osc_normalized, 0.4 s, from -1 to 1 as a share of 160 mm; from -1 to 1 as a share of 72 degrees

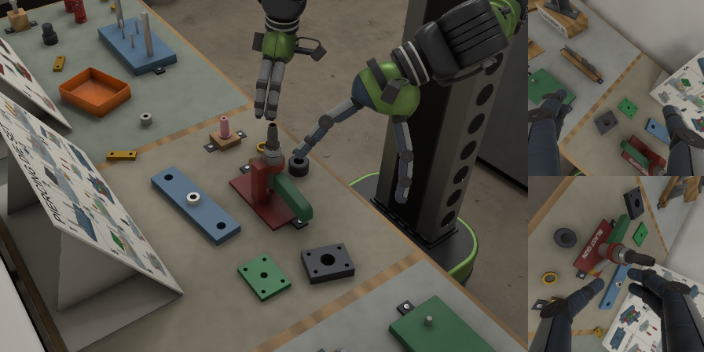R 551 113 155, 49 39 -78, 55 55 62, 32, tips 0 -25 146, 12 24 146, -12 24 146. L 612 391 252, 61 20 -77, 51 -84 19, 126, tips 0 75 145, 12 -74 147, -12 -74 147. Base. Camera 1070 819 823, -43 -59 -69, -81 59 0

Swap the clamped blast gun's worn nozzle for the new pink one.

[0.066, 0.131, 0.119, 0.304, 0.160, -0.376, 0.50, 0.000, 0.000, 0.000, 0.000, 0.000, 0.000, 0.000, 0.000, 0.000, 0.000, 0.000, 0.000, 0.000, 0.000, 0.000, -1.00, 0.000, 0.000, 0.000, 0.000, 0.000, 0.000, 0.000, 0.000, 0.000, 0.000, 0.000, 0.000]
